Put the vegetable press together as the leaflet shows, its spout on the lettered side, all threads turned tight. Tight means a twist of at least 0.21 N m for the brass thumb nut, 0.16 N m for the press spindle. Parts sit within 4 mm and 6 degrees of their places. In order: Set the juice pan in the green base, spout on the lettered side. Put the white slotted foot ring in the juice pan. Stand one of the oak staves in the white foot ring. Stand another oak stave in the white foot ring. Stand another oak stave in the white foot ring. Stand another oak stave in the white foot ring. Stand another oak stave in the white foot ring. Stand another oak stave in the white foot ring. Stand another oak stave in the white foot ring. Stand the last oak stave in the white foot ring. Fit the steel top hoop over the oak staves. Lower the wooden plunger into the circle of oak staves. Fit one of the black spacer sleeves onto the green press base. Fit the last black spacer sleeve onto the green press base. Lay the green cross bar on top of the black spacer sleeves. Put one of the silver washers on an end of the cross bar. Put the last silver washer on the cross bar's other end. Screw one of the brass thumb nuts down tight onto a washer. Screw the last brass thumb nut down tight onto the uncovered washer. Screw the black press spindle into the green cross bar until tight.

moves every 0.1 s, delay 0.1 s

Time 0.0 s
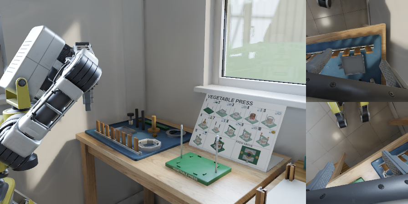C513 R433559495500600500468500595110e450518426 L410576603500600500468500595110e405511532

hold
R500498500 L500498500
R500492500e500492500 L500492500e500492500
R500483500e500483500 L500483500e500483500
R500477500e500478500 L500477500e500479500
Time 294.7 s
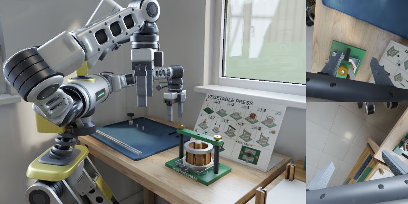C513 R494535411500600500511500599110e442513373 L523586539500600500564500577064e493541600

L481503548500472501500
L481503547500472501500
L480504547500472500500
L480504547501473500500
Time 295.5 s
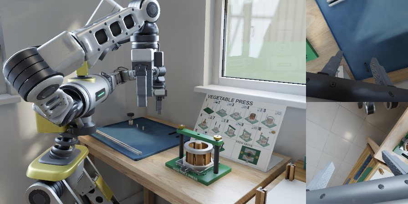C513 R494535411500600500511500599110e442513373 L505589581500600499483501599064e450545622

L480505546501473500500e455505500
L480505546501472500500e458505497
Re500500500 L479506546500472500500e461504495
L478506546500473501500e466503493
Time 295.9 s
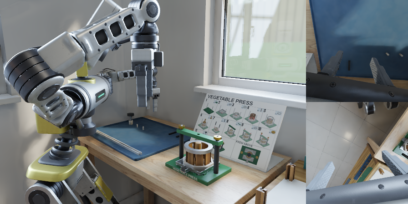C513 R494535411500600500511500599110e442514373 L495591601500600499443501582064e429547622

L479506547500473501500e469501493
L479507546501473500500e472502492
L478507546501472500500
L478507546500472500500
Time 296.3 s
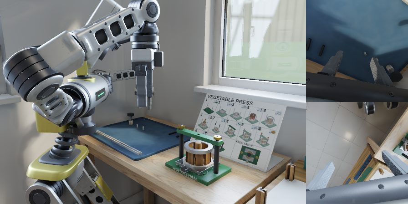C513 R494535411500600500511500599110e442513373 L485594622500600499415501552064e414548619

L478507546500473500500
L478507545501473500500e488501495
L477508545501473500500e493502497
L477509545501473500500e496503498
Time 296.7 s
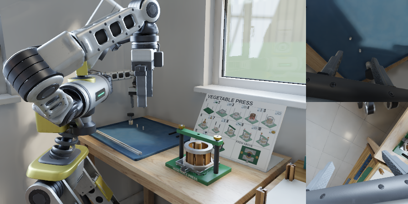C513 R494536411500600500511500599110e442513373 L474598642500600499401501512064e408548616

L478509543500473500500e500502500
L479510541500475500500e504501502
L482511535501479501500e505502502
L487511527501484500500
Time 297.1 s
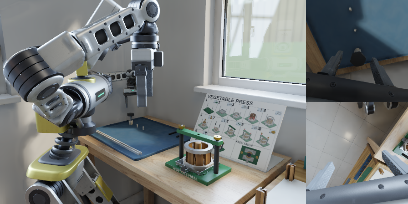C513 R494535411500600500511500599110e442513373 L464602660500600499404500472064e407549616

L493513516501490500500
L497515507501496500500
L499510502
L500503501500500500500
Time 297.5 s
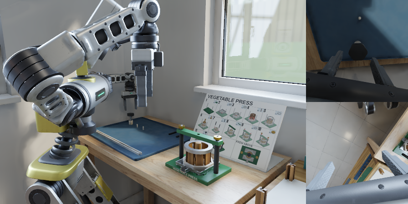C513 R494535411500600500511500599110e442513373 L461608667501600499408500460064e409550616

hold
hold
L500508498500499500500
L499518497500498500500
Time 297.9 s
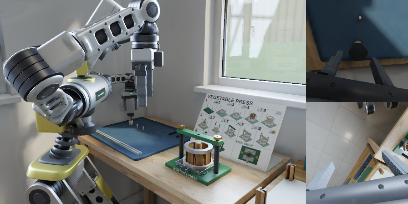C513 R494535411500600500511500599110e442513373 L461608667501600499409500460064e409550617

L499523498500498500500
L499525499e500510499
L500522500e502509500
L500518500
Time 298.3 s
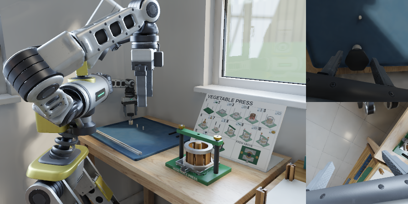C513 R494535411500600500511500599110e442513373 L460619666500600499409500458064e409553616

L500513500
L500509500
hold
L500501500
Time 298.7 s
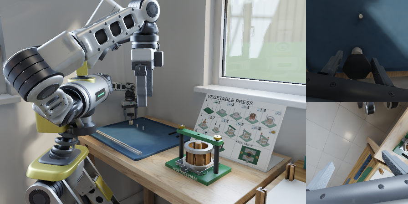C513 R494535411500600500511500599110e442513373 L460624666500600499409500458064e410554617

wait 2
L500500500500500500460
L500500500500500500460
L500500500500500500460
L500500500500500500490
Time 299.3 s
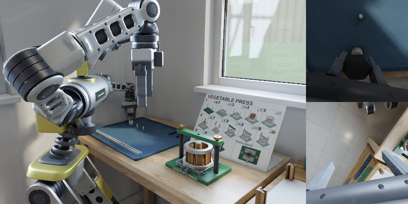C513 R494535411500600500511500599110e442513373 L460624666500600499409500458046e410554617

L500493500500500500490
L500480500500500500490
L501473498500499500500
L502473496500498500500e495495498
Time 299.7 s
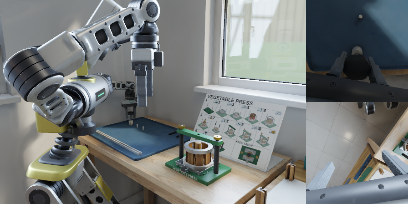C513 R494535411500600500511500599110e442513373 L460620666501600499409500458046e409553616

L505475489500495500500e496497499
L510476479500489500500e493497497
L516477468500484500500
L520479461500480500500
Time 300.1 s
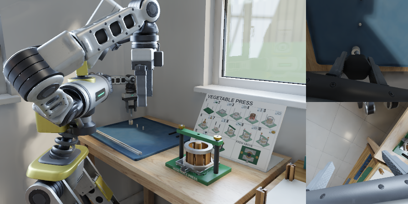C513 R494535411500600500511500599110e442513373 L463609661501600500414501449046e407551615

L522481457499477500500
L522482454499476500500e502501501
L523484454499476500500
L524485454499476500500
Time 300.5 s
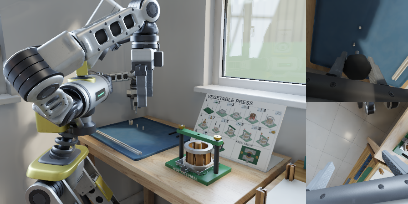C513 R494535411500600500511500599110e442513373 L473600642501600500435501424046e406550615

L524486453499476500500
L523487453500476500500e520499508
L523488453500476500500e524501508
Re501500499 L524489453499476500500e529500509
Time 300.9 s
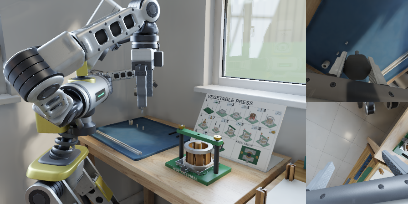C513 R494535411500600500511500599110e442514373 L484593622501600501467501406046e412549618

L524489453499475499500
L523490453499475500500
L524489453499475500500
L524490453500475500500
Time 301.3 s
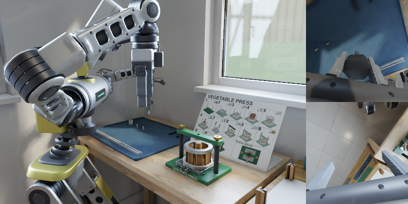C513 R494535411500600500511500599110e443514373 L494588601501600500504500400046e426547622

L523490453500475500500
L523491453500475500500
L524492453499475500500
L524491453499475500500
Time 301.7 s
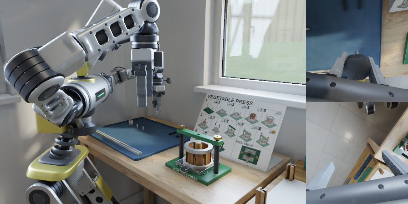C513 R494535411500600500511500599110e443514373 L505584580500600501540501408046e449545622

L523492453500475500500e552491481
L524492452500475499500e551491477
L524492452500475499500e549491472
L523494453500475500500
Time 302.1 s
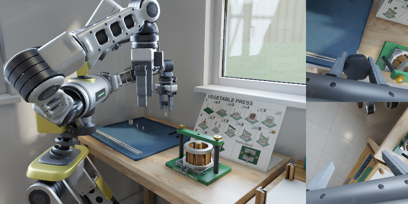C513 R494535411500600500511500599110e443514373 L516580559500600501571501430046e474542615

L524494453499475499500
L524495453499476499500
L524495453500476500500
L524495452500475500500
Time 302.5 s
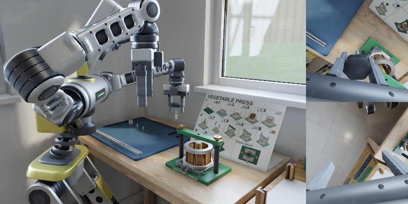C513 R494535411500600500511500599110e443514373 L527578538500600501592500461046e493539600

L523496452500475499500
L523498453500475499500
L523500455499477499500
L521502460499479499500
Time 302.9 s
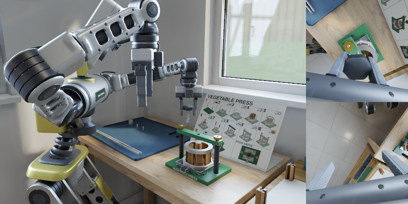C513 R494535411500600500511500599110e443514373 L538577517499600501600501499046e506536579

L516506470499484499500
L510511481500490500500
L505510491500494500500
L502504497
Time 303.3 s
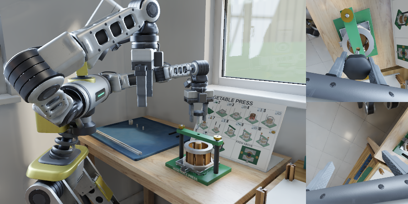C513 R494535411500600500511500599110e443514373 L546579503499600501597501523046e511536565

hold
L500500500
hold
L500502502
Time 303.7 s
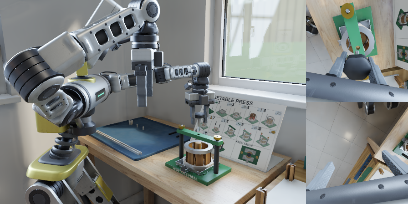C513 R494535411500600500511500599110e443514373 L546581503500600501597500525046e511536564

L499506505
L499509506
L499508503
L500506500
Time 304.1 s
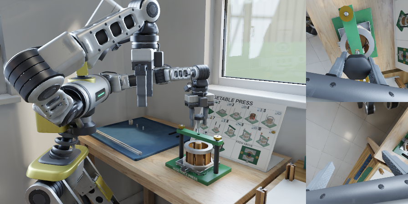C513 R494535411500600500511500599110e443514373 L546583504499600501597500525046e511538566

L500505500
L500504500
hold
hold
L500501500500523500500
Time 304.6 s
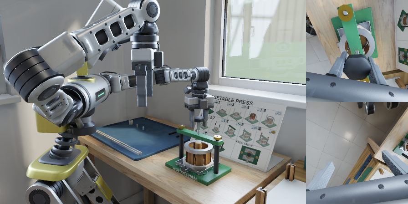C513 R494535411500600500511500599110e443514373 L546585504500600501597500525046e511539566

L500501501500547500500
L500501501500554500500
L500501500500554500500
L500501500500554500500
